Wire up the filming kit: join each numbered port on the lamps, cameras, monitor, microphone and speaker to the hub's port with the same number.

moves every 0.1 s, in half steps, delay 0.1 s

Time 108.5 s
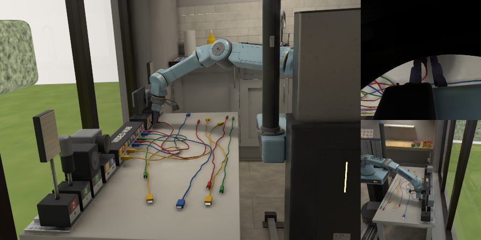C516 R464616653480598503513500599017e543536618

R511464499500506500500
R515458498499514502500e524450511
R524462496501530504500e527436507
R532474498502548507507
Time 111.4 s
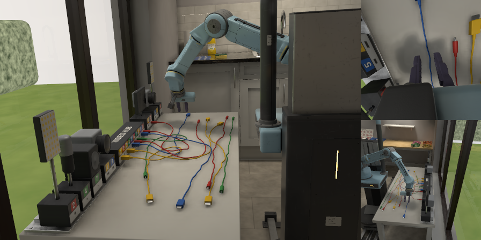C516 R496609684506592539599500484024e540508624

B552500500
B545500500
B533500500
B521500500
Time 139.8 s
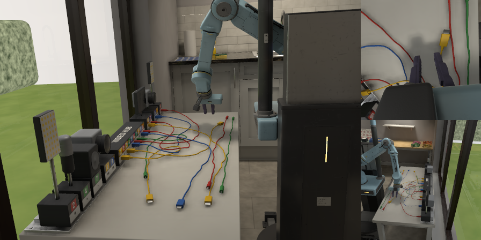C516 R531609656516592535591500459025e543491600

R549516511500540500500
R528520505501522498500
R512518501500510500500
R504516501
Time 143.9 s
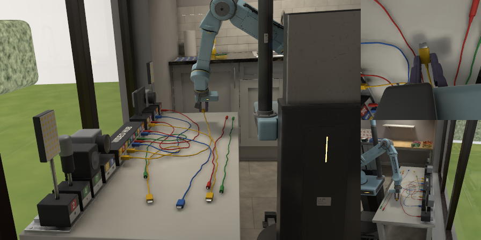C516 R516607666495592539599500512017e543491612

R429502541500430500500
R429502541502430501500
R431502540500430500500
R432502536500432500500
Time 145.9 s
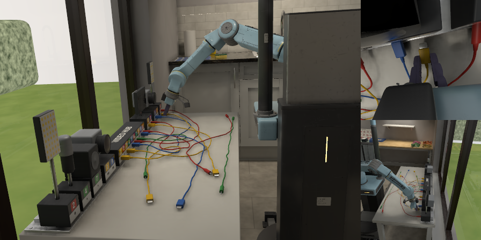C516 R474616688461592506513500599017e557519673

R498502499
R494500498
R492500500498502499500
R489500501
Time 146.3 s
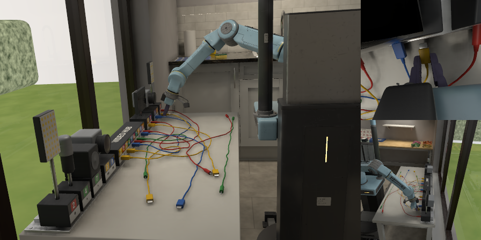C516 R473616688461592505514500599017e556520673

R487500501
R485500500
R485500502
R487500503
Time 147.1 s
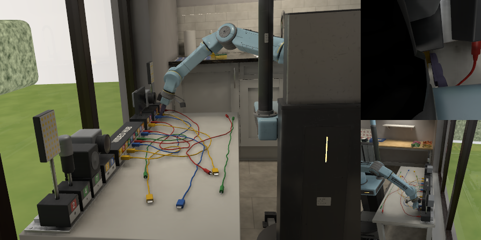C516 R468616688462592505515500599017e554524672

hold
R492502500
R498502499
R502502499
hold
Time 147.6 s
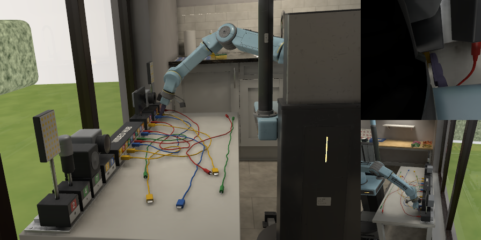C516 R468616688462592505514500599017e554523672

hold
R502502499500500500510
R502500499500500500507
hold
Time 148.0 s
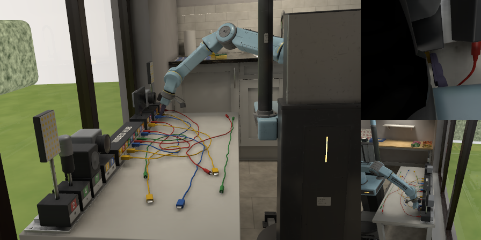C516 R469616688461592505514500599025e554523672

hold
R502500501
R504490499
R507476498
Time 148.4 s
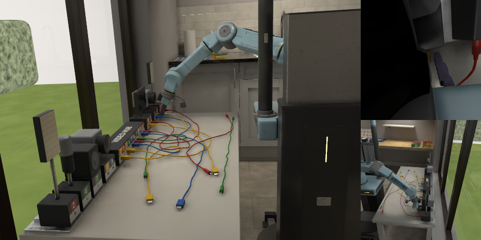C516 R469615688461592505514500599025e555522672

R510464492500494500500
R513458483500488500500
R516464463500472500500
R517474443501454498493
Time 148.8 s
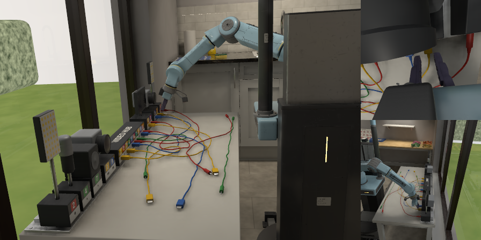C516 R472607683461592501503500600025e559515673

R520490427501442498500
R520500418500434500500
R519506412498428499500
R521508413498428499500
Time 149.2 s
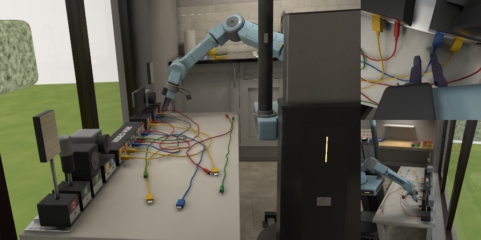C516 R476606666465592483456500590018e563516678

R521508413500428500500
R522506417500430500500
R521506414500430500500
R517506415500428500500
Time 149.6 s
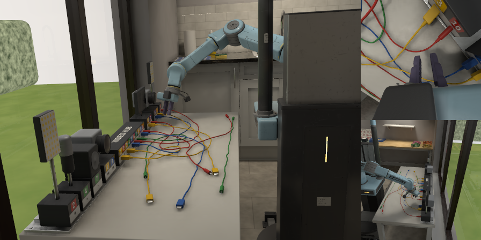C516 R481607647479592467416500554018e562521678

R517506415500428500500e471532486
R515506419500430500500
R515504429501438498500
R510502440499448498500
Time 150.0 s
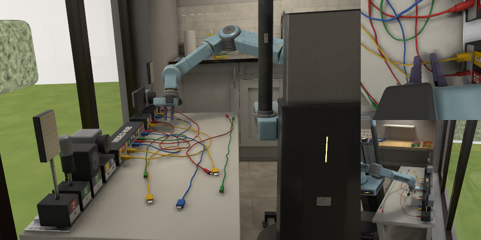C516 R485608628500592461400500500018e555526674

R507502460498466499500
R503502480500482500500
hold
hold
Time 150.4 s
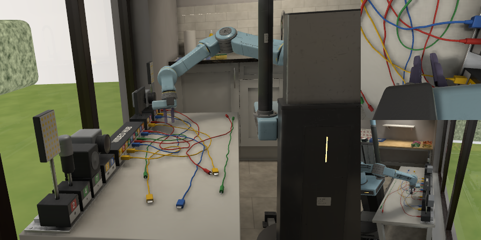C516 R485609624505592461401500487018e551527671

R500500500
hold
B499500500
B495500500
B487500500
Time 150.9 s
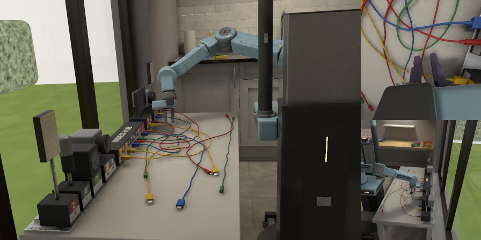C516 R485609624505592461401500488018e551527670

B478500500
B469500500
B461500500
B455500500
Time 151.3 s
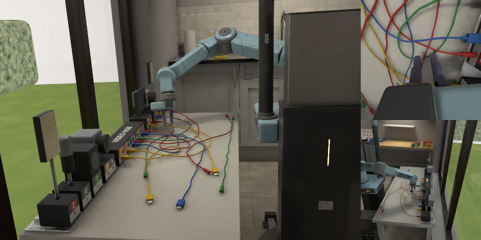C516 R483609611505592461401500488018e550527657

B449500500
B444500500
B438501500
B436501500
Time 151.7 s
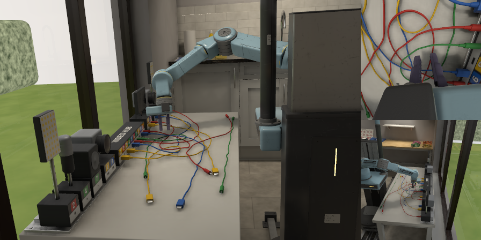C516 R481609590505592461401500488018e546527633

B434500500
R500500500 B434500500
B434500500
B437500501
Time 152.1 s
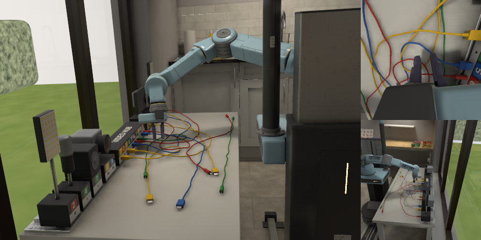C516 R476609557505592461401500488018e542527604

B440500501
B445501500
B449501499
B455500500
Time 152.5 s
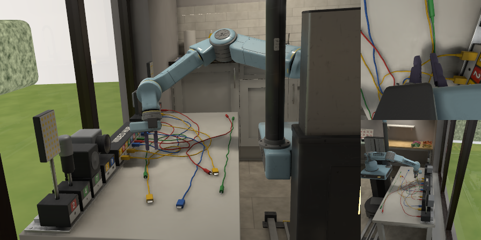C516 R472609535505592461401500488018e538527579

B464500500
B471500500
B479500500
B488500500
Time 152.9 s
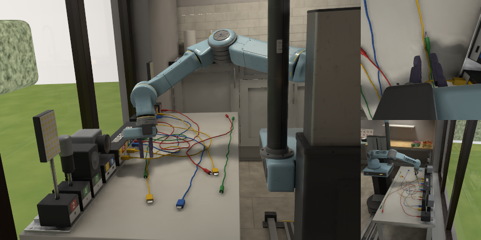C516 R471609520505592461401500487018e537527566

hold
hold
hold
hold
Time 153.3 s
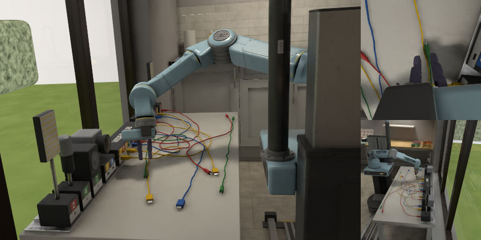C516 R470609519505592461401500488018e537527565

hold
R498516499
R494534498
R494548498
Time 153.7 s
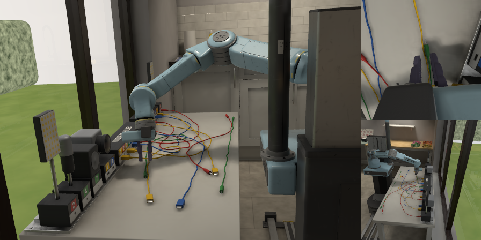C516 R470612518505592461401500488018e536530565

R494554498
R496544499
R498526499
R500512500
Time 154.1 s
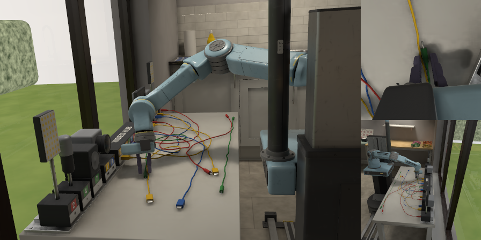C516 R469621518505592461401500488018e533536564

hold
R500504500500500500482
hold
hold
hold
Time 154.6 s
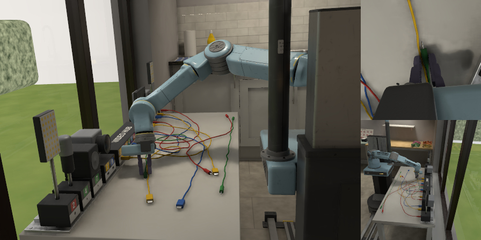C516 R469621518505592461401500488011e533536564

hold
hold
hold
hold
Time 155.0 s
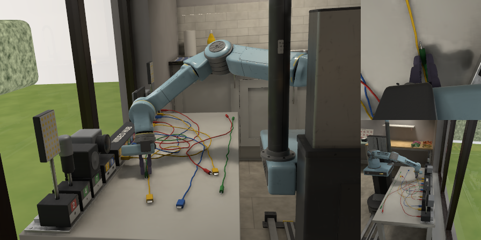C516 R469621518505592461401500488010e533536564

R500488500
R500472500
R499452498500504500500
R496442493500512500500
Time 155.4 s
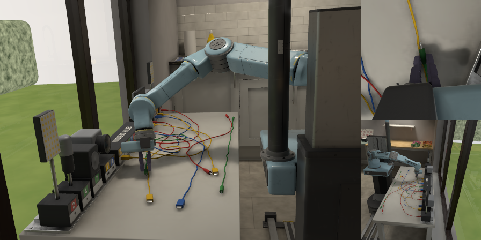C516 R469614518504592461400500490010e534532564

R491446481500528500500
R483462471500544500500
R479480463500556500500
R478494459499562502500
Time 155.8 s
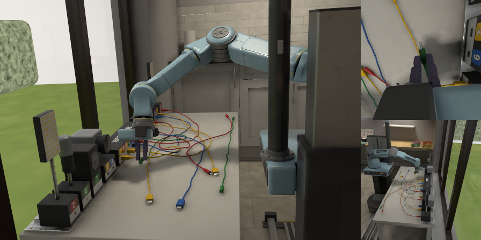C516 R465607512493592462402500519010e535522561

R478498459499562502500
R477500461500562500500
R479500461500562500500
R479500461500560500500
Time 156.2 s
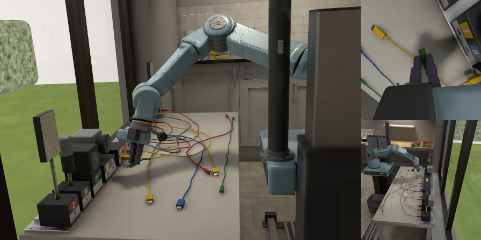C516 R461607504476592469422500562010e531512550

R481500464500560500500
R481502464500560500500
R481500464500560500500
R481500462500562500500
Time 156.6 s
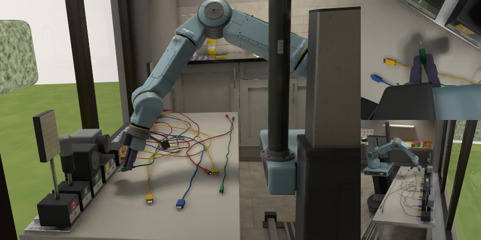C516 R456608496465592483457500590010e526502527

R480498459500564500500
R479504463500562500500
R475514469500556500500
R473522476500542500500
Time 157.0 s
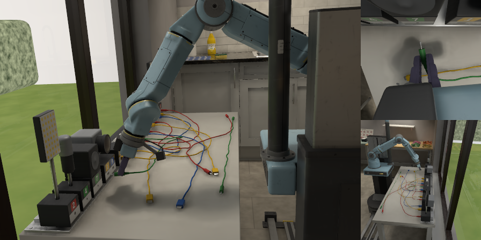C516 R452609488461592500501500600010e523499499

R474530489500526500500
R480530499500512500500
R485526500
R492514500
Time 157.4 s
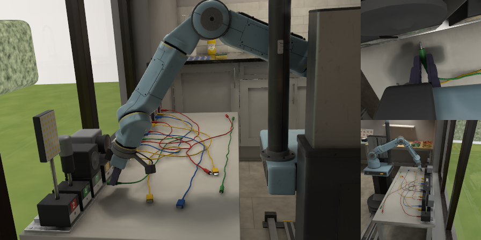C516 R447615487461592505513500599010e519506493

hold
R500502500
hold
R500500500
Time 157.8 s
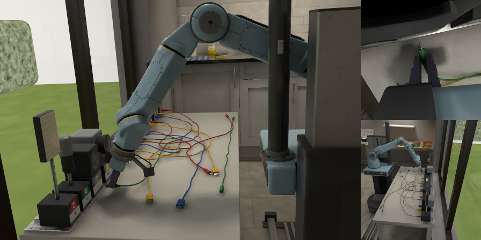C516 R446616487461592505513500599010e519507493

hold
hold
R499500502
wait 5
R498498499
R496498499502502501500
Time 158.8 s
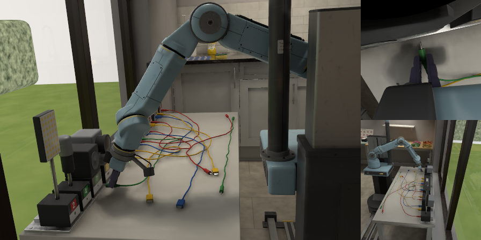C516 R446616487461592505513500599010e519507493

R494500500
R492502500
R489500503
R487500501
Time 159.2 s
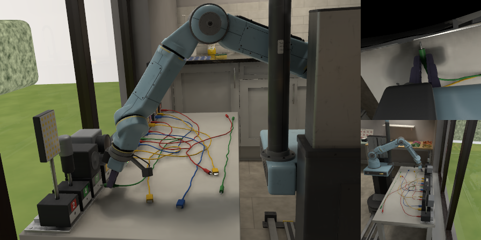C516 R444616487461592506514499599010e518508493

R487500501
R487500503
R485498502499502502500
R482498504
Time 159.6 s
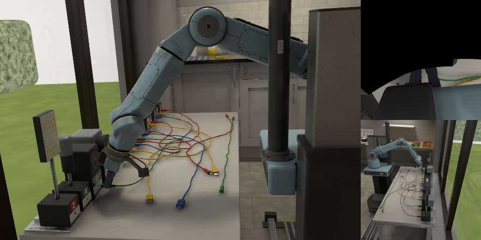C516 R442616487461592506515500599010e517510494

R482498504
R482498504
R482498504
R484498504
